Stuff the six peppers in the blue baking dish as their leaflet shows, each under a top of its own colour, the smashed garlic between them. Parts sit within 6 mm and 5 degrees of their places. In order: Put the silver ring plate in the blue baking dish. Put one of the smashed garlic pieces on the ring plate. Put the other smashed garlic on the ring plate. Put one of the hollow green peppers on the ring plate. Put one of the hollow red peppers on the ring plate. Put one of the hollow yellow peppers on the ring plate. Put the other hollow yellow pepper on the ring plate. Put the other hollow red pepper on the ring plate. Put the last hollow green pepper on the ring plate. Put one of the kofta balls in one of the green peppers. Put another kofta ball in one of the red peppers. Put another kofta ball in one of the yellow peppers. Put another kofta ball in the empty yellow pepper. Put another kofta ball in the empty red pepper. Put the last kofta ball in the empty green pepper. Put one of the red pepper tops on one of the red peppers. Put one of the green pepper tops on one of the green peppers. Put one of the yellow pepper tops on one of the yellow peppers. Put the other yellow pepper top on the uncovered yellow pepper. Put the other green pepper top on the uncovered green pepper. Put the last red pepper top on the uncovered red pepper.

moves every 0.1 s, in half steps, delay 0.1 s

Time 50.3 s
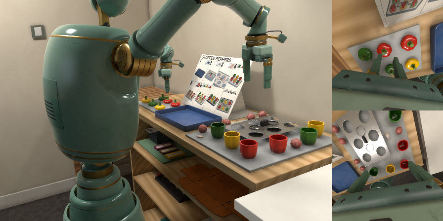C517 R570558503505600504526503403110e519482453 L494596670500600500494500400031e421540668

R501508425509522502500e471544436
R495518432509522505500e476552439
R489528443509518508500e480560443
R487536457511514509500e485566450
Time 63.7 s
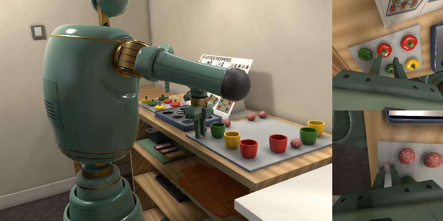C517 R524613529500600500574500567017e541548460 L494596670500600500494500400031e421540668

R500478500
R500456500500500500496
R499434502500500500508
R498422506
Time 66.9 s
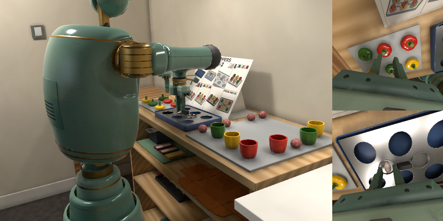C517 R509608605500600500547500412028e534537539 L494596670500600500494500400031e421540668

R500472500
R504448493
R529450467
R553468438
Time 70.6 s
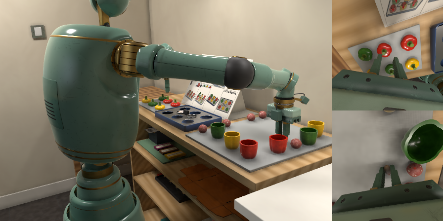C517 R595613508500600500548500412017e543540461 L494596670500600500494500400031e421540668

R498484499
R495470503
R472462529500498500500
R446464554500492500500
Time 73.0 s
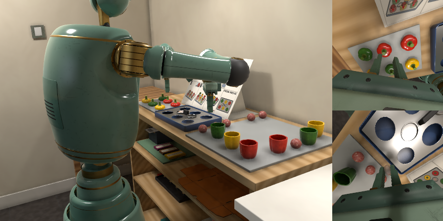C517 R537598567499600500494500600017e549545495 L494596670500600500494500400031e421540668

R432504570500438500500
R429514574500452500500
R446528554503474500500
R467536529
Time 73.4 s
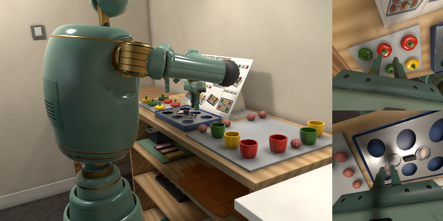C517 R523600583500600499452500588017e545549513 L494596670500600500494500400031e421540668

R487524510
R497506503500502500500
hold
hold
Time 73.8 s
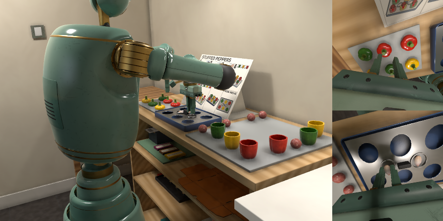C517 R520604585500600500452500588017e543552517 L494596670500600500494500400031e421540668

R500512497
R498520496500502500500
R498516496
R498506499500502500511
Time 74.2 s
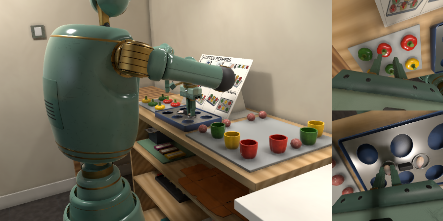C517 R520607585499600500453500588017e543554517 L494596670500600500494500400031e421540668

hold
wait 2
R500496500
R500472500
R502448494500502500503
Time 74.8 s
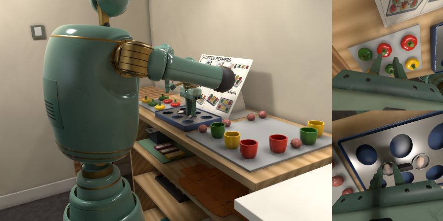C517 R520607585499600500453500588028e542554517 L494596670500600500494500400031e421540668

R513450461500514500500
R526464427500530500515
R533478410500550500500
R533488407500566500513
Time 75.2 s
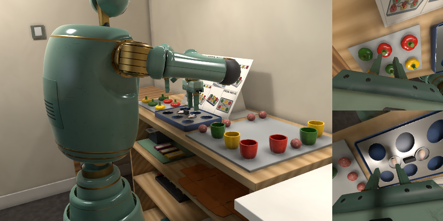C517 R523598577500600500464500593046e547546509 L494596670500600500494500400031e421540668

R533492407497574500500
R531492411497574500515
R531494411499574502500
R534496405499572502500
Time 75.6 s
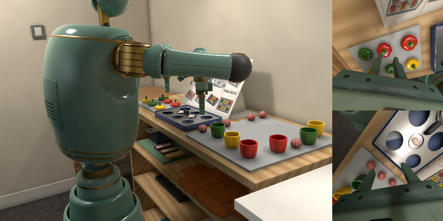C517 R530595557500600501516499599074e549540487 L494596670500600500494500400031e421540668

R538500398497560500500
R536502397498546499500
R528506416498526499500
R520510440
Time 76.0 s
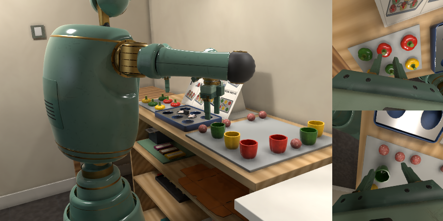C517 R538595535501600501558499581074e544537463 L494596670500600500494500400031e421540668

R512508471
R505502491499500502500
hold
hold
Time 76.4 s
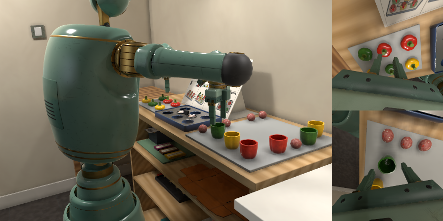C517 R541597527500600500561500579074e540537455 L494596670500600500494500400031e421540668

R497512500
R497526500
R497534500
R498534499
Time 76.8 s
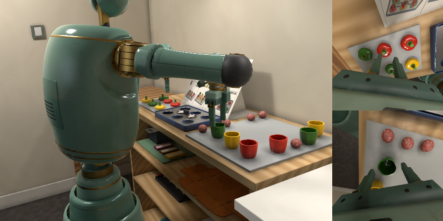C517 R541600527500600500561500579074e541538456 L494596670500600500494500400031e421540668

R498522499
R500510500501500498479
hold
hold
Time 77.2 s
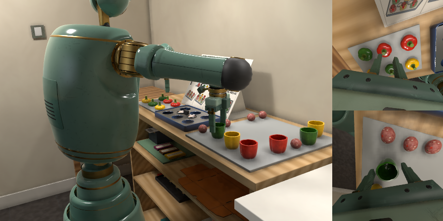C517 R541605527500600500561500579071e540540456 L494596670500600500494500400031e421540668

hold
R498496499
R498484499500500500496
R496466505
R491446529500502500500
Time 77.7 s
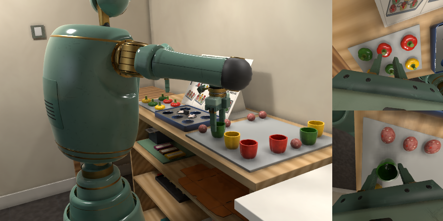C517 R541604527500600500561500579056e540540456 L494596670500600500494500400031e421540668

R483436559498506499500
R474452591497522500500
R468472615499542502500
R467486622500556500500
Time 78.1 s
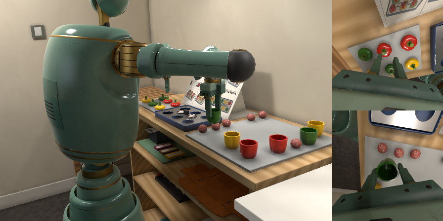C517 R538593537501600500565499576056e546535469 L494596670500600500494500400031e421540668

R465492623501564498500
R463496623503570500500
R464496622503574500500
R465496623503576500500
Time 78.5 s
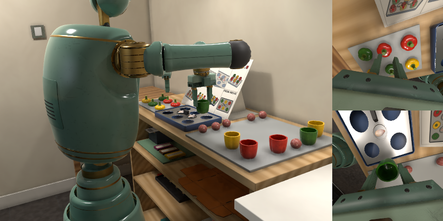C517 R530590567500600499594500534056e550531499 L494596670500600500494500400031e421540668

R465496623503574500500
R464498625501570498500
R464502625501562498500
R465512623504548498500
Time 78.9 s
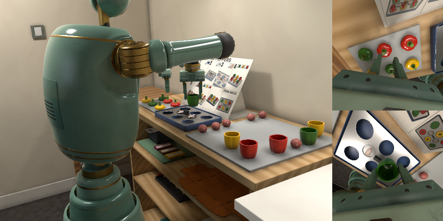C517 R522590595500600498598500478056e542525527 L494596670500600500494500400031e421540668

R469524613504534498500
R478534581503518500500
R487538546
R496524520
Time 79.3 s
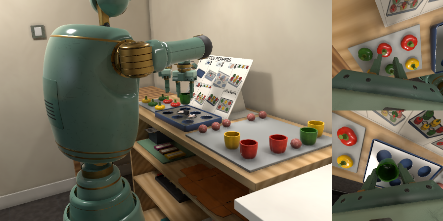C517 R515595618500600498588499453056e526529549 L494596670500600500494500400031e421540668

R500508506503500500500
hold
hold
R500500497
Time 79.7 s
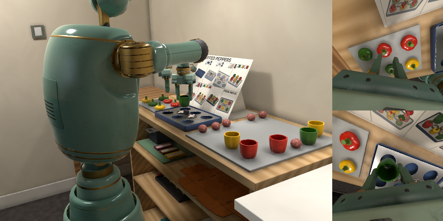C517 R515598621500600499588500452056e524532551 L494596670500600500494500400031e421540668

hold
R501506498
R503518500
R501528498
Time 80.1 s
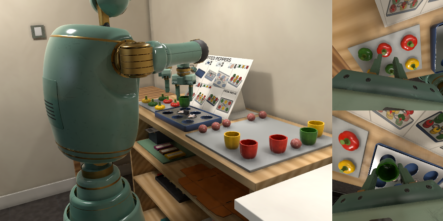C517 R515599621500600499588500452056e524532551 L494596670500600500494500400031e421540668

R500534500501498498500
R500532500
R500520500
R498510499
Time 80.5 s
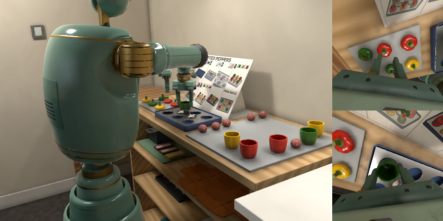C517 R515606621500600500588500453056e524537551 L494596670500600500494500400031e421540668

R498502499
hold
hold
R498502499499500502515
R498502499499500502513
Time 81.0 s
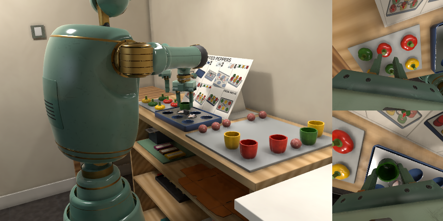C517 R515607621500600500588500453056e524537551 L494596670500600500494500400031e421540668

R498502499500500500500
hold
R498484499
R498456499
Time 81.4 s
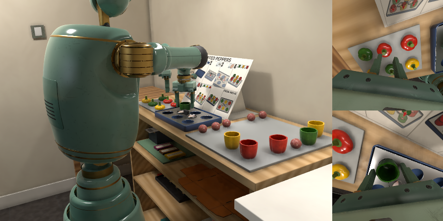C517 R515607621500600500588500453069e524538551 L494596670500600500494500400031e421540668

R507448477
R521460436
R531476403500498500500
R535488382499496502500
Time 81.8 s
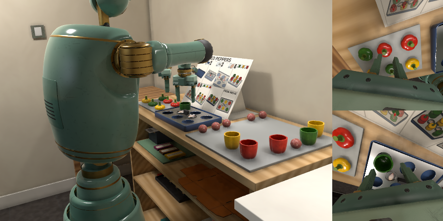C517 R517598615500600500588500453069e530531545 L494596670500600500494500400031e421540668

R536494375499496502504
R537498374497494500500
R537500374497492500500
R537498374497492500500
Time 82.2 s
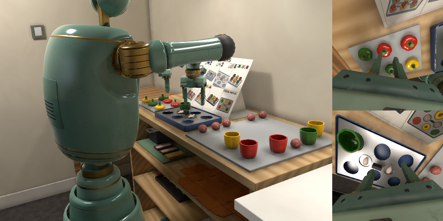C517 R525596589500600501590500456073e545528520 L494596670500600500494500400031e421540668

R534498374496492502500
R536498372497492503500
R538498372499492502500
R537498374497492500500
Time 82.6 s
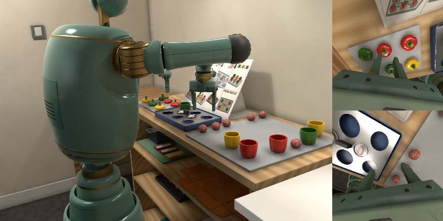C517 R533596561500600501593501462073e550527492 L494596670500600500494500400031e421540668

R536500375497492500500
R536500375497494500500
R538498372497494500500
R537498374497494500500
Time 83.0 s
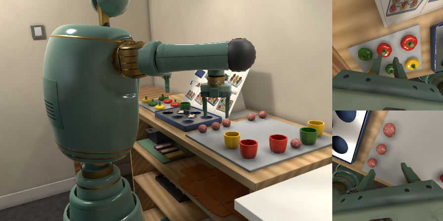C517 R542596533500600500595500467073e544529462 L494596670500600500494500400031e421540668

R537500374497494500500
R537500374498494499500
R537502374
R537504374
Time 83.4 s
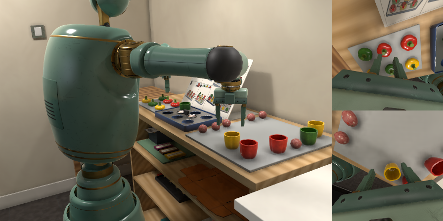C517 R550595506500600500596500472073e528531438 L494596670500600500494500400031e421540668

R531506390
R525510416
R514510446
R507504477
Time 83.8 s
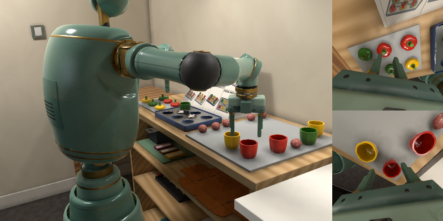C517 R557597483500600500596500472073e513532426 L494596670500600500494500400031e421540668

hold
hold
R498500499
R498506499
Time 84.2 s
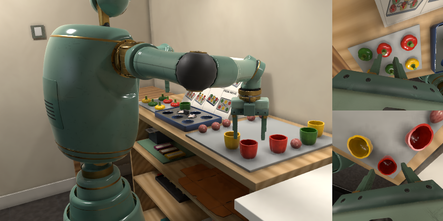C517 R557597480500600499596500472073e512532425 L494596670500600500494500400031e421540668

R498516499502500501500
R497526500
R498534499
R498528499
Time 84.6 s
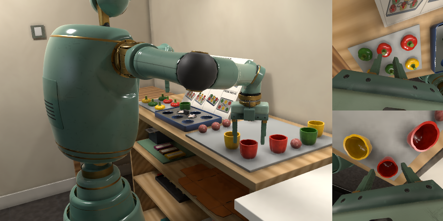C517 R557602480499600500596501472073e512532426 L494596670500600500494500400031e421540668

R498514499
R498504499500500500480
hold
hold
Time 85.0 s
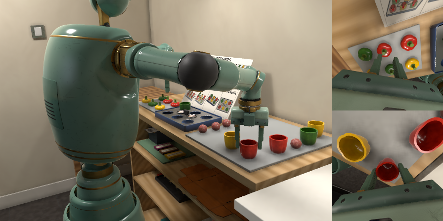C517 R557605480499600500596501472056e513532426 L494596670500600500494500400031e421540668

hold
R500490500e495506496
R500476500500500500496
R494454510
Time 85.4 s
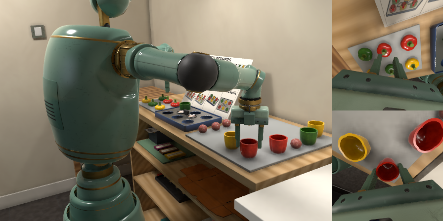C517 R557604479499600500596501472056e513533426 L494596670500600500494500400031e421541668

R485428527
R471426552
R458444583500502500500
R450468602500506500500
